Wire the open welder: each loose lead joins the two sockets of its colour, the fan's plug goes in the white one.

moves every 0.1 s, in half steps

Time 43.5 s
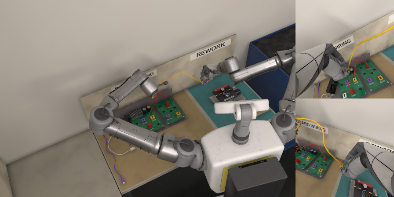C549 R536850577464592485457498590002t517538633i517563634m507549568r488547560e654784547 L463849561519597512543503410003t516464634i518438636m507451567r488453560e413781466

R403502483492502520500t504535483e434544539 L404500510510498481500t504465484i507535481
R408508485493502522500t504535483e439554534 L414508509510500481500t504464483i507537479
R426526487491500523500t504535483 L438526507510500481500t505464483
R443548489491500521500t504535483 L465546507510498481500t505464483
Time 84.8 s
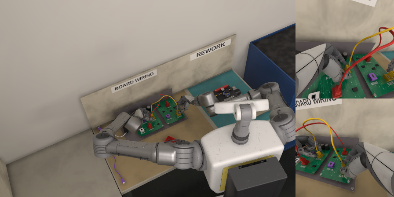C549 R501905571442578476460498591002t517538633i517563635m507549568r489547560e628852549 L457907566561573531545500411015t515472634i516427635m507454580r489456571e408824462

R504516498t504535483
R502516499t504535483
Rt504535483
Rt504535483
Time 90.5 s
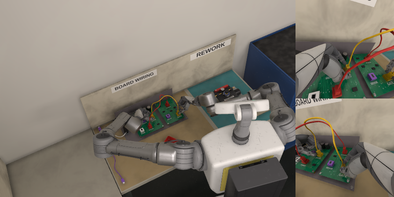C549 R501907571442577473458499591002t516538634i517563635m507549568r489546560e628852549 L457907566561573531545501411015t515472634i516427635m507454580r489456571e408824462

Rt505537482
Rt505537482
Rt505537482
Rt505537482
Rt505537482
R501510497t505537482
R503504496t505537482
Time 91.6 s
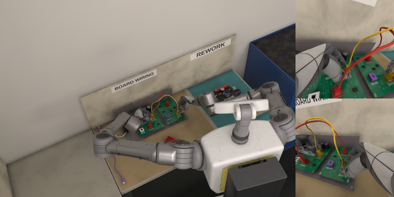C549 R501906571442577473458500591002t516538634i517563635m507549568r488547560e628852549 L457907566561573531545500411015t515472634i516427635m507454580r489456571e408824462

Rt505537481
Rt504537482 L504498498
Rt504537481i507464480
R502496499t504537482
R502502499t504537482
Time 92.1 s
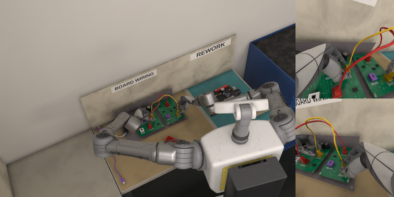C549 R501906571442577473458500591002t516537634i517563635m507549568r488547560e628852549 L457907566561573531545500411015t515472634i516427635m507454580r489456571e408824462

R504506498t503527489i505474488
R504506498t501508498i501492498
Rt500499500i501500500
Ri500501500
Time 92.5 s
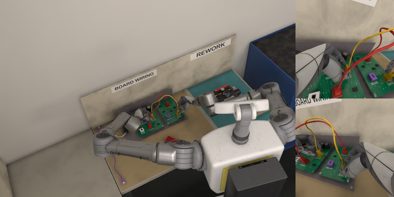C549 R501907571442577473458500591005t516536634i518565636m507549568r488547560e628853549 L457907566561573531545500411015t515472634i516427635m507454580r489456571e408824462

Rt500499500
Ri500500499
Rt500497499i500502499
Rt499493500i499507500m500500502r500498504
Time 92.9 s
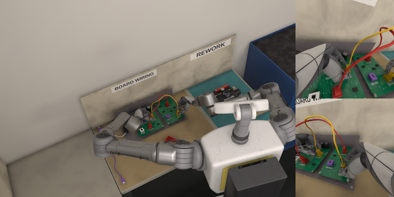C549 R501907571442577473458500591008t516534634i517567635m507549568r488547560e628853549 L457907566561573531545500411015t515472634i516427635m507454580r489456571e408824462

Rt499493500i499509500m500498508r500499505
Rt499496500i499505500m500499505r501499506
Rt500499500m500499507r501499506
Rm500500506r500499505
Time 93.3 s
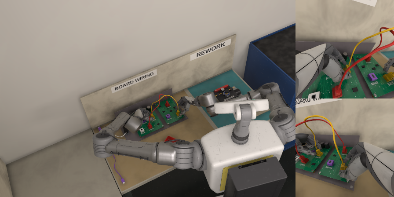C549 R501908571442577473458500591016t515528634i516574635m507547575r489545568e628853549 L457907566561573531545500411015t515472634i516427635m507454580r489456571e408824462

Rr500499504
Rr500499502
Rm499500502
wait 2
Le501512497
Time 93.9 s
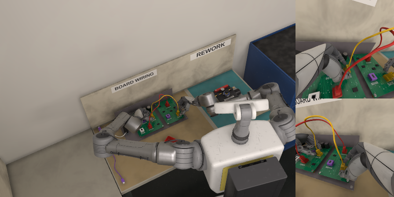C549 R501907571442577473458500591015t515528634i516574635m506547580r489544571e628853549 L457907566561573531545500411015t515472634i516427635m507454580r489456571e408824462

Le501520493
R501498497 Le501520493
Le502526490
Le502538483
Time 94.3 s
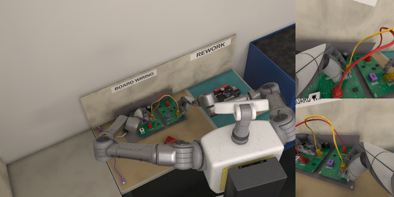C549 R501908571442577473458500591015t515528634i516574635m506547580r489544571e628853549 L457907566561573531545500411015t515472634i516427635m507454580r489456571e408828459

Le504548478
Le507554474
Le510560472
Le515566472
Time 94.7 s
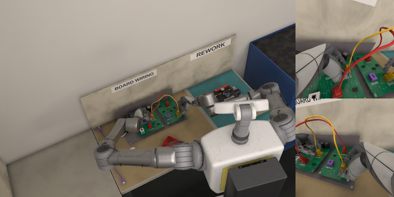C549 R501907571442577473458500591015t515528634i516574635m506547580r489544571e628853549 L457907566561573531545500411015t515472634i516427635m507454580r489456571e409839452

Le519572472
Le523572475
Le526570477
R504492500 L498492496e518542486
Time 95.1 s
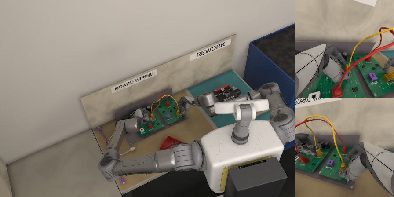C549 R501907571442577473458500591015t515528634i516574635m506547580r489544571e628853549 L457907566561573531545500411015t515472634i516427635m507454580r489456571e414854446

R510486502 L495486496e503510494
R516472505 L492472493e493488495
R522456504e519458515 L489456488
R526436502e521444518 L492436484500502500500
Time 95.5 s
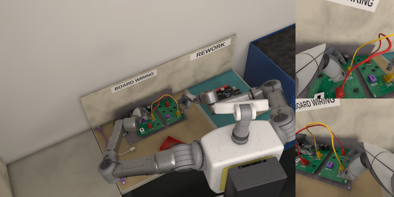C549 R504902572442577473458500591015t515528634i516574635m506547580r489544571e631848551 L455902564561573531545500411015t515472634i516427635m507454580r489456571e412852443

R527420500499502498500e522432520 L496420484
R527408495501502497500e522422520 L503406485500502500500
R525398492503502496500e521414518 L511398483498504501500
R524396490501502497500e519410515 L517394485
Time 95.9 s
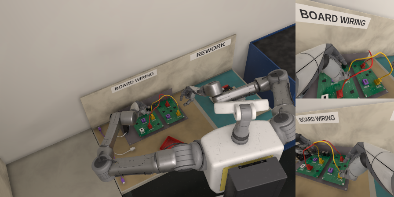C549 R509882572443578475460499591015t515528634i516574635m506547580r489543571e637832554 L455882561561573530544500410015t515472634i516427635m507454580r489456571e408839440

R524396490500502496500 L517396485500504500500
R522394491500502496500 L515394485500506500500
R524394490500502496500 L515396485
R528404488502502495500e518412495 L518404482501504502500
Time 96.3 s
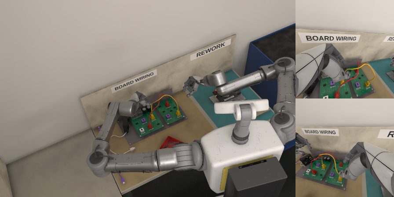C549 R514860570444580477462500592015t515529634i516574635m506547580r489543571e642812556 L457860558562573528541500409015t515472634i516427635m507454580r489456571e405826439

R534420487502504495500e525420492 L522418477501506502500
R547448482502506495500e528442485 L531448468498508501500
R560478477503506492500 L538478460498510501500
R573514471503508489500 L546512454498512501500
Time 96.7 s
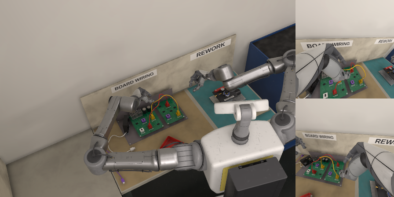C549 R524848567447583480466500594015t515529634i516574635m506547580r489543571e649799552 L463848551562574525537500407015t515472634i516427635m507454580r489456571e404818436

R578536468503508489500 L548536450499512503500
R573554471503508489500 L547552451499510503500
R562562477503508489500 L540560456498508501500
R551570480503506492500e528542488 L532568465498508501500
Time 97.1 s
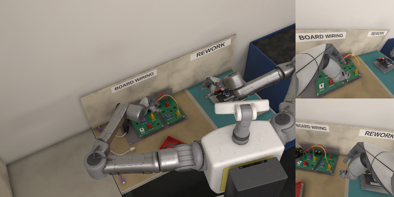C549 R540859561453587486472500596015t515529634i516574635m506547580r489543571e660805548 L473859541562576519530500404015t515472634i516427635m507454580r489456571e404819432

R541574483501504493500e520544492 L525572471500508500500
R537578485501504493500e518550491 L525574474500506500500e501522497
R535576484502504495500e517554489 L523574475499506503500e505544497
R533570485500504496500e516554487 L519568476
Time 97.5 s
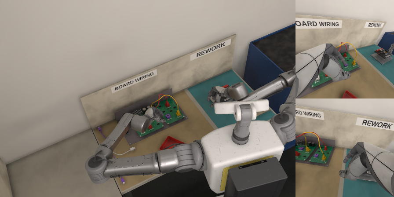C549 R548876558457589489475500597015t515529634i516574635m506547580r489543571e664816546 L478876535563576516525500403015t515472634i516427635m507454580r489456571e405827430

R528558488501502497500e516540487 L517558480498504501500
R520542492501502497500 L515540485
R512526494501502497500 L509524491
R507512496 L504510495
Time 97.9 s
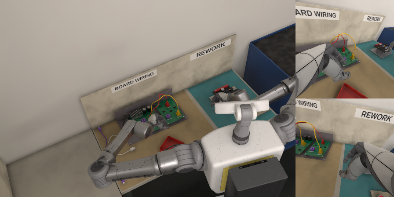C549 R553886556458590490477500597015t515529634i516574635m506547580r489543571e666823543 L481885532563576514523499403015t515472634i516427635m507454580r489456571e406833429

L503502496
hold
hold
hold
hold
